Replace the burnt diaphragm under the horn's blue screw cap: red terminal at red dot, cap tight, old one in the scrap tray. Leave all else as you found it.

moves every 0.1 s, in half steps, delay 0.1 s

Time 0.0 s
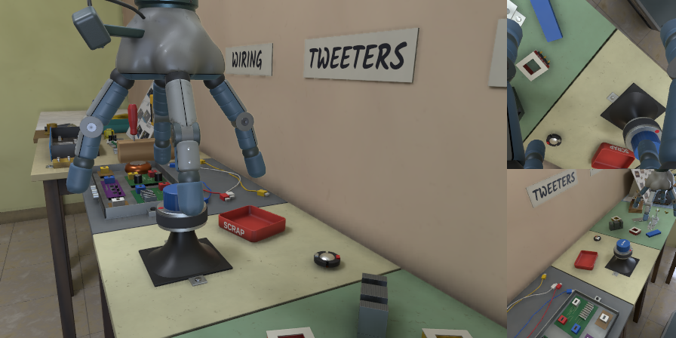C515 R478527348500600500465500594160t500407658i593500658m500593658r407500658e407471340

hold
B505500500
B517500500
B529500500
B531500501
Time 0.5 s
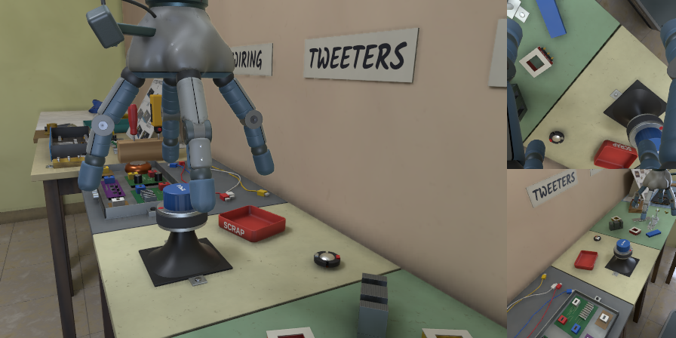C515 R484527350500600500465500594160t500407658i593500658m500593658r407500658e414471342

B521500501
hold
hold
hold
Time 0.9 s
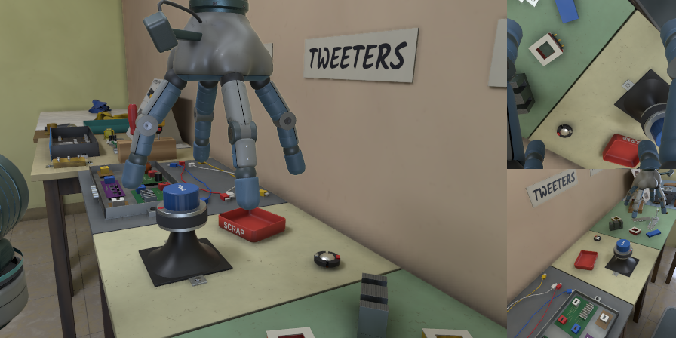C515 R489527352500600500465500594160t500407658i593500658m500593658r407500658e419471344

hold
R498500507500516500500t500504500i496500500m500496500r504500500e499500496
R495500513500534500500t500512500i488500500m500488500r512500500
R494500520500562500500e496500493
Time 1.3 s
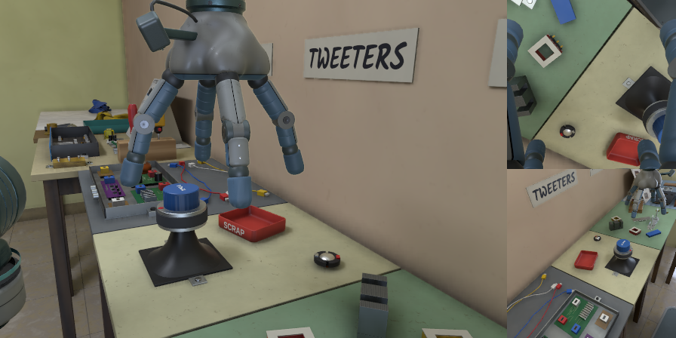C515 R489527353500600500476500597159t500411658i589500658m500589658r411500658e418471344

R491498528500588500500t500511500i489500500m500489500r511500500e493500493
R486498532500602500500t500511499i490500499m500490499r510500499e491500503
R485496545500608500500t500511500i489500500m500489500r511500500e494500528
R483496552500608500500t500511500i489500500m500489500r511500500e494500552
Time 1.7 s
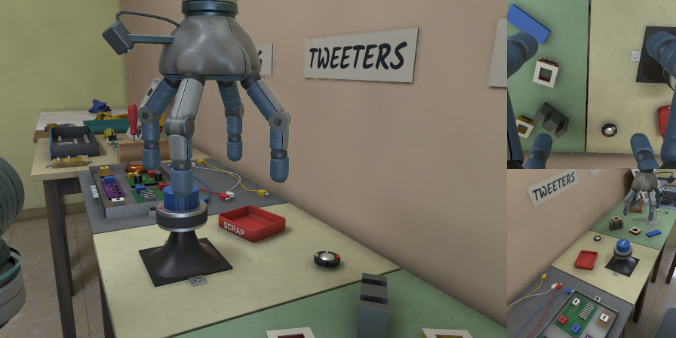C515 R486527361500600500546500589130t500426657i575500658m500575658r425500658e417471345

R482498556500606500500t500512500i489500500m500489500r511500500e490500551
R480502558500604500500t500512500i489500500m500489500r511500500e485502539
R480502558500604500500t500511500i489500500m500489500r511500500e488502525
R480500560500604500500t500512500i489500500m500489500r511500500e495500513
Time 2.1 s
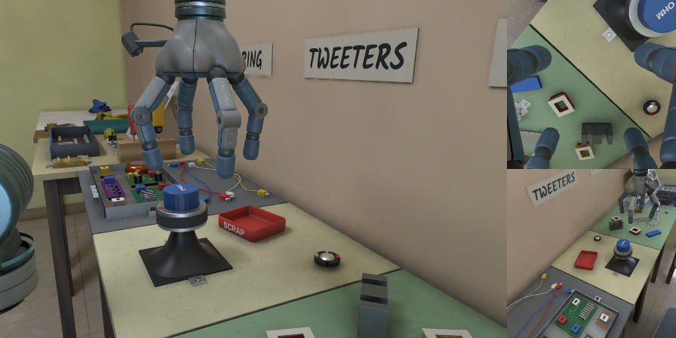C515 R482527373500600500596500529103t500440658i563500658m500563658r437500658e414471354

R480498558500604500500t500512500i489500500m500489500r511500500e500502511
R485498548501594499500t500510500i488500500m500488500r512500500e494502525
R488496539501580499500t500505500i489500500m500489500r511500500e486502535
R488498534500574500500t500503500i495500500m500495500r505500500e485502531
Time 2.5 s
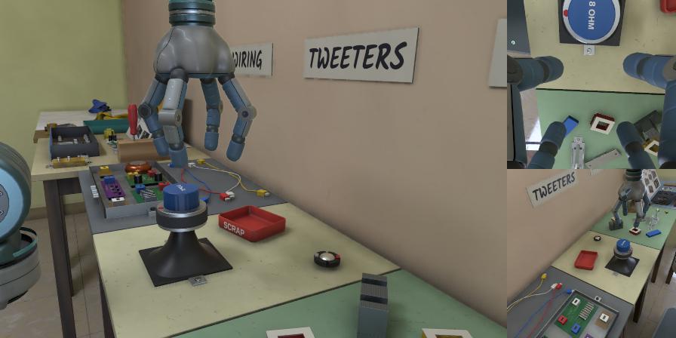C515 R478527384501600500592499461079t500452658i550500658m500550658r450500658e413471359

R488502534500580500500t500502499i498500499m500498499r502500499e487500515
R488504536501592499500t500506498i493500498m500493498r507500498e481500524
R488506536501602499500t500501500i498500500m500498500r502500500e476502536
R489508535503608500500e481500535
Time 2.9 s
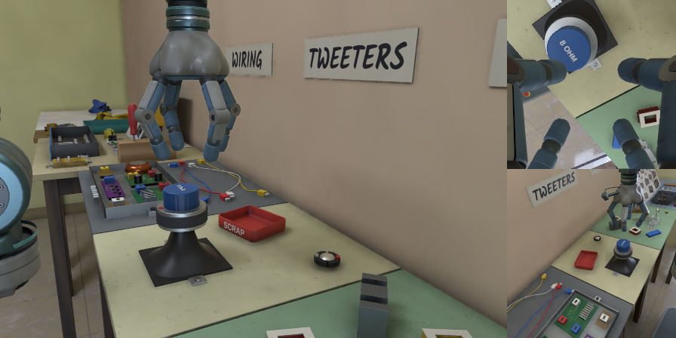C515 R476529392501600499548499412069t500456656i545500657m500545657r455500657e409471365

R492514527503610500500
R492516518500612500500
R494518514500610500500t500499500
R497518508501604499500
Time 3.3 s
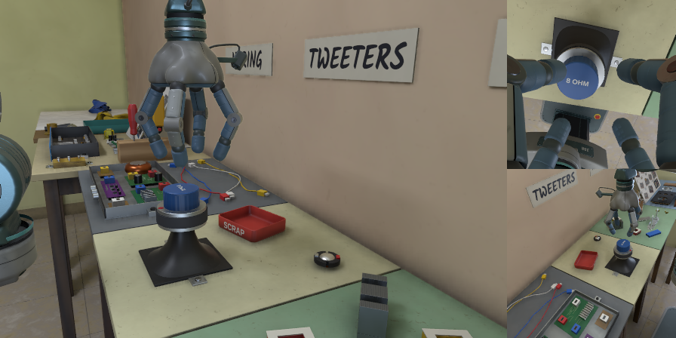C515 R474532396500600499469499405073t500454657i546500658m500546658r454500658e406471371

R499516501501588499500
R500512500500562500500
R500508500500534500500
R500502500500514500500
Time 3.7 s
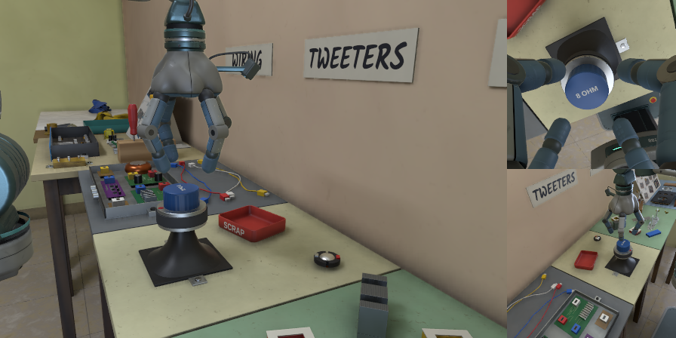C515 R474535397500600499428500431073t500454657i546500658m500546658r454500658e405471374

hold
R500500500
hold
R496506501
R489516505500502500500
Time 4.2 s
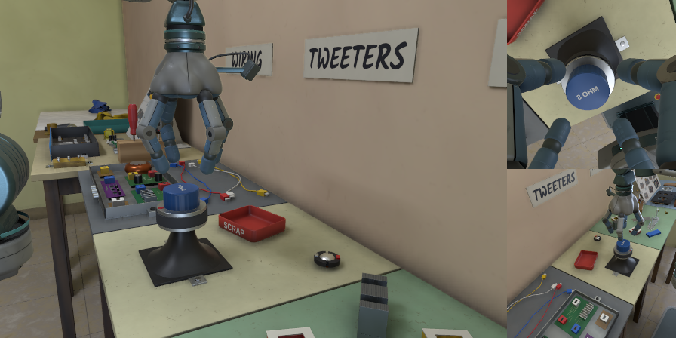C515 R474535397500600499427500432073t500454657i546500658m500546658r454500658e405471374

R481530507500504500500
R480544505500506500500
R486550505500508500500
R493548504500508500500
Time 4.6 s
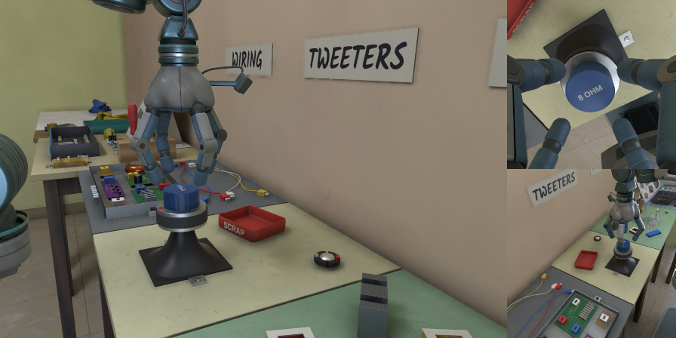C515 R470542398500600499425500434073t500454657i546500658m500546658r454500658e402471374

R497538500501508499500
R500526497
R500516500500502500500
hold
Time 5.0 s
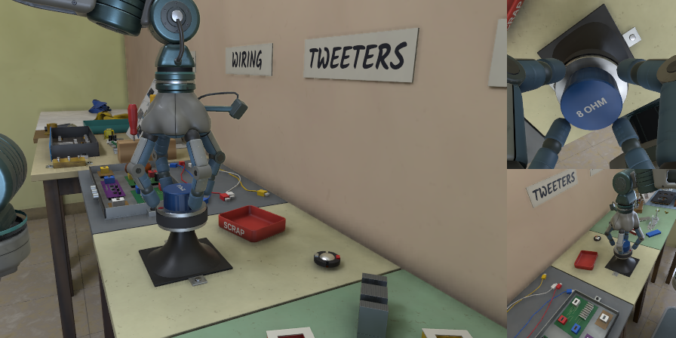C515 R470550398500600500422500438073t500454657i546500658m500546658r454500658e403471375

hold
hold
R501498499t500505500i495500500m500495500r505500500
R501496499500498500500
